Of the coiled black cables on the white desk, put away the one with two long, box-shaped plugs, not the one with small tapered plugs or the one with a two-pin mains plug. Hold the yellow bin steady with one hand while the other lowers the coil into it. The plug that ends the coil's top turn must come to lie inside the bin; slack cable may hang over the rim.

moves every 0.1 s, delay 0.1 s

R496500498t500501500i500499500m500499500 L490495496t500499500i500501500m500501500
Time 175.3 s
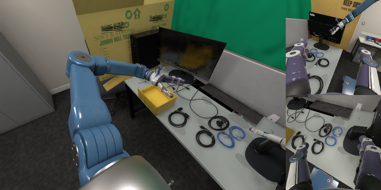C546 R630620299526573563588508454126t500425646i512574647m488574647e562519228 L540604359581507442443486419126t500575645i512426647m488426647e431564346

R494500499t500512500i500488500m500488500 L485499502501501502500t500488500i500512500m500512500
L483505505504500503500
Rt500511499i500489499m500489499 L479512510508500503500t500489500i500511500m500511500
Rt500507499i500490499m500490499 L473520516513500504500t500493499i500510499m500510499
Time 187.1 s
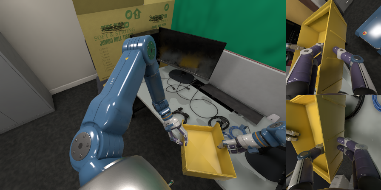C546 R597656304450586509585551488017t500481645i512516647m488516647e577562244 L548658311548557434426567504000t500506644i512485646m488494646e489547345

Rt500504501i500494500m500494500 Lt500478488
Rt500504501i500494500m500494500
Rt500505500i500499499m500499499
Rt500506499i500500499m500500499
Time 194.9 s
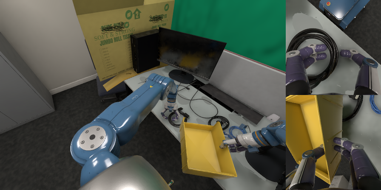C546 R598656305452587510586549488000t500491644i512508645m488508645e577562244 L545691368499590456404512527028t500524629i512478630m488478630e509584340

Lt500497501i500505501m500504501
Lt500497501m500504501
Lt500496501i500505500m500504501
Lt500496500i500506500m500505501
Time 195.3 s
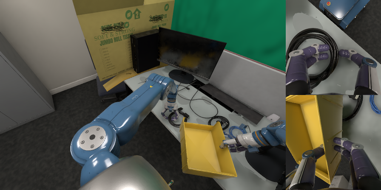C546 R598656305452587510586549488000t500491644i512508645m488508645e577562244 L545691368499590457405512527020t500520630i512484631m488482630e508584340

Lt500496500
Lt500496500i500505500m500505501
Lt500496499i500506499m500505500
Lt500495499i500506499
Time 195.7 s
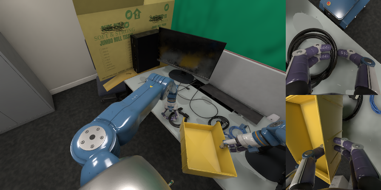C546 R598656305452587510586549488000t500491644i512508645m488508645e577562244 L545691368499590457405512527013t500517630i512488632m488487630e508584340

Lt500500499i500506499m500505500
Li500501499
Lm500505500
hold
Lm500505500
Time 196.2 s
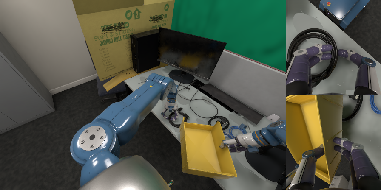C546 R598656305452587510586549488000t500491644i512508645m488508645e576562244 L545691368499590457405512527012t500519630i512489631m488490630e508584340

hold
Lt500497499i500501499m500501500
Lt500490496i500506497m500505498
Lt500484491i500511494m500510494
Lt500480487i500515491m500514491
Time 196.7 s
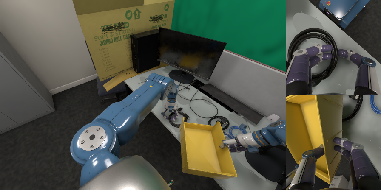C546 R598656305452587510586549488000t500491644i512508645m488508645e577562244 L545691368499590457405512527009t500516629i512491630m488490630e509584340

Lt500482488m500515491
Lm500515492
Lt500483489
hold
L490502490
L490501490
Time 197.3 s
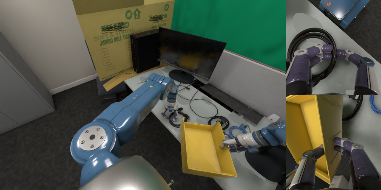C546 R598656305452587510586549488000t500491644i512508645m488508645e576562244 L545691368499590456405512527006t500514629i512491630m488490630e508584340

L492496490
L494490491
L498479493499499501500t500484490i500515492
L501470494499498501500t500487492i500512494m500510495
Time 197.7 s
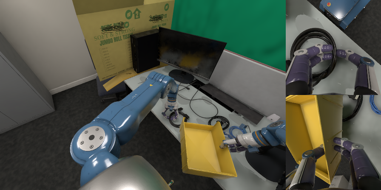C546 R598656304452587509586549488000t500491644i512508645m488508645e576562243 L546687368499590456404512527006t500514629i512491630m488492630e508580340

L504465494498495501500t500490495i500509496m500508497
L505463494496491502500t500491495i500508496m500507496
L507458495495487502500m500508496
L507454496495485503500
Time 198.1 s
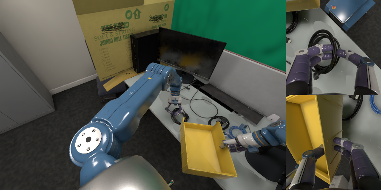C546 R598656304452587509586549488000t500491644i512508645m488508645e576562244 L552671369504589454402512515006t500515630i512491631m488491631e507569341

L506449496495486503500
L503448495496488502500
L501446496496490501500
L499449495496491501500
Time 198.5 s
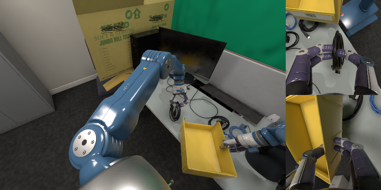C546 R598656304452587509586549488000t500491644i512508645m488508645e576562244 L556649370511586451401511496005t500514629i512492631m488492631e503554341

L499448496497492502500i500508496
L499446496497492502500t500490494i500509495m500508495
L499446496497492501500t500490495m500508496
L499448496497492501500i500508496
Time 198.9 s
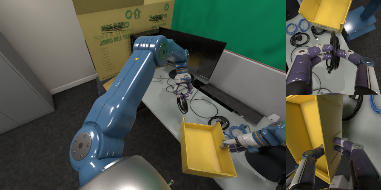C546 R598656304452587509586549488000t500491644i512508645m488508645e576562244 L558626369516585449402509484005t500514630i512492631m488492631e497542339

L499452497497493501500
L499457498498493501500i500508495
L498468498498495501500
L498480498499497501500
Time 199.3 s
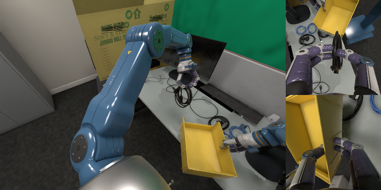C546 R598656304452587509586549488000t500491644i512508645m488508645e577562244 L559609369519583448403507475005t500514630i512492632m488491631e494535337

L497490498
hold
hold
hold
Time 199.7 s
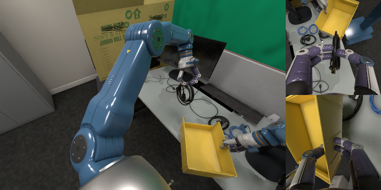C546 R598656304452587510586549488000t500491644i512508645m488508645e576562244 L559607369519583448403506475005t500514630i512492631m488491631e494534336

hold
hold
hold
hold
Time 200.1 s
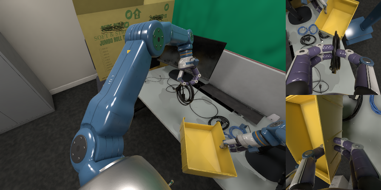C546 R598656304452587510586549488000t500491644i512508645m488508645e576562244 L559607369519583448403506475005t500514630i512492631m488491631e494534336

L498498491500498500500
L501498484499496500500
L505497472499494500500t500489494i500509495m500509495
L507496462499493500500t500487493i500511494m500511494
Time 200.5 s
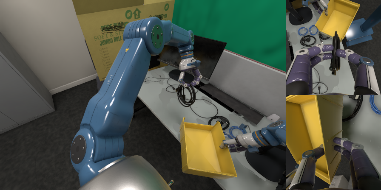C546 R598656304452587509586549488000t500491644i512508645m488508645e576562243 L561607363521583448405506470005t500514630i512492632m488491631e492530334

L509496457498493501500t500486491i500512493m500512493
L510496455498492501500t500484489i500514491m500514491
L510496456498492500500t500482488i500515490m500515490
L510496455498492500500t500481486i500516489m500516489
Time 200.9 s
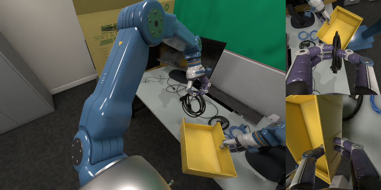C546 R598656304452587509586549488000t500491644i512508645m488508645e576562244 L567606345526582449408504460004t500513630i512492632m488492631e491520326

L511497454497491500500
L510496455497491501500i500517489
L511497455497492501500
L511500456498493500500
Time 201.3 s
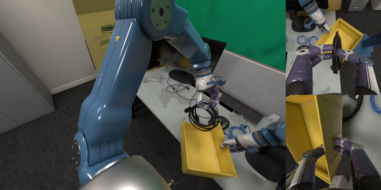C546 R598656304452587509586549488000t500491644i512508645m488508645e577562244 L572605326531581449414501449003t500513630i512493631m488492631e494512314

L510511461499493500500
L508523469499494501500
L505536482500497501500
L502544493502499501500
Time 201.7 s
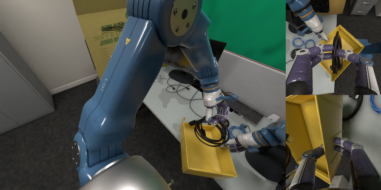C546 R598656305452587510586549488000t500491644i512508645m488508645e577562244 L576615313533581452418499443003t500513630i512493631m488492631e503512305

L499550498502499501500
L497548498503499501500
L495544495503500502500
L493538492503500502500m500516489
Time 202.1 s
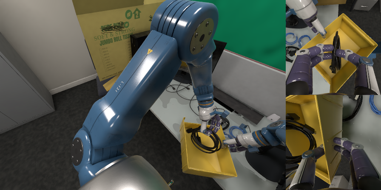C546 R598656304452587510586549488000t500491644i512508645m488508645e576562243 L576636312531584455418499443003t500513630i512493631m488492631e513521308

L490535490504500502500
L488535489504500501500
L490531490502499501500
L490530490502499501500m500516490
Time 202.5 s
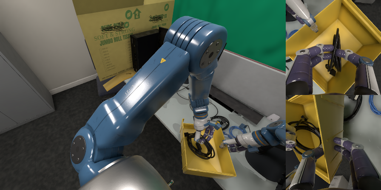C546 R598656305453588510587547489002t500490645i512509646m488509646e576562244 L573651309529586458418499443003t500513630i512493631m488492631e520528308

L490529491
L491527492
L493524493500500500500
L495519494
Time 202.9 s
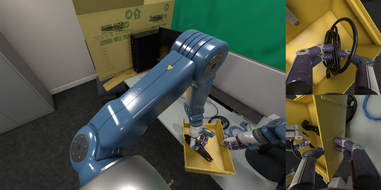C546 R601655308458590512590543490004t500489645i512511645m488510646e575560244 L569662307527587459418499443003t500513630i512494631m488493631e524535309

L498511496
hold
Lt500480486
Lt500483488i500514491m500513492
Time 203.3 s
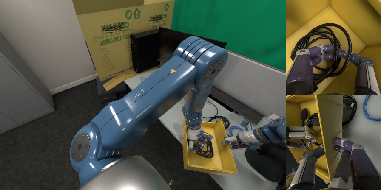C546 R600655306455588511588546489000t500491644i512508645m488508646e576561244 L569665306528587459418499443003t500514630i512493631m488493631e525537310

Lt500486491i500511493m500510494
Lt500489493i500509495m500508495
R486503486
R486503485497500506500
